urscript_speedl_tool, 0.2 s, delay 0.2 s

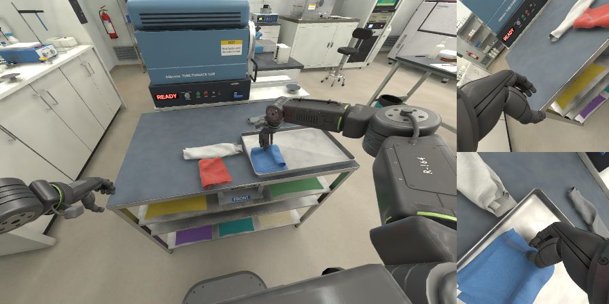R 161 477 478, 9 90 -43, -17 44 88, 1, tips 13 36 102, 17 49 104, 3 49 104, -11 46 102, -23 48 92. L -353 414 205, 0 100 0, 2 0 -100, 40, tips 12 -13 104, 17 -65 105, 3 -65 105, -11 -66 102, -23 -68 92. Base. Camera 505, 0 72 69, 100 0 0

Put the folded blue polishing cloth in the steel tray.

speedl(in_tool([0.001, 0.003, 0.001, 0.00, 0.00, 0.00]), a=5) # right
rq_move(255) # right
set_thumb([0.000, 0.000, 0.000]) # right
set_index([0.000, 0.000, 0.000]) # right
set_middle([0.000, 0.000, 0.000]) # right
set_ring([0.000, 0.000, 0.000]) # right
set_little([0.000, 0.000, 0.000]) # right
speedl(in_tool([0.000, 0.000, 0.000, 0.00, 0.00, 0.00]), a=5) # left
rq_move(130) # left
set_thumb([0.000, 0.000, 0.000]) # left
set_index([0.000, 0.000, 0.000]) # left
set_middle([0.000, 0.000, 0.000]) # left
set_ring([0.000, 0.000, 0.000]) # left
set_little([0.000, 0.000, 0.000]) # left
set_base([0.000, 0.000, 0.00])
